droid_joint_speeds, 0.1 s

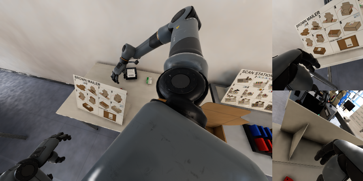R joints 79 88 -121 87 -19 49 66, 487 -357 196, 0 0 -100, 17 99 0, 54, tips 17 11 124, 27 82 125, 6 82 124, -16 83 121. L joints -20 -3 -18 144 12 -95 -28, 376 142 216, 0 -1 -100, -76 65 0, 66, tips 17 -6 124, 27 -88 125, 6 -89 125, -16 -88 121. Torso joints 788. Base. Head -51 55. Camera 94 -56 731, 36 -45 -82, -78 -62 0

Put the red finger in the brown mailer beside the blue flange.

[-0.44, -0.45, 0.11, -0.40, 0.24, 0.01, -0.50, 0.43, 0.000, 0.000, 0.000, 0.000, 0.000, 0.000, 0.000, 0.000, 0.000, 0.000, 0.000, 0.000, -0.01, 0.00, 0.00, 0.01, 0.00, 0.00, 0.00, 0.31, 0.000, 0.000, 0.000, 0.000, 0.000, 0.000, 0.000, 0.000, 0.000, 0.000, 0.000, 0.000, 0.000, 0.000, 0.000, 0.00, 0.00, 0.00]
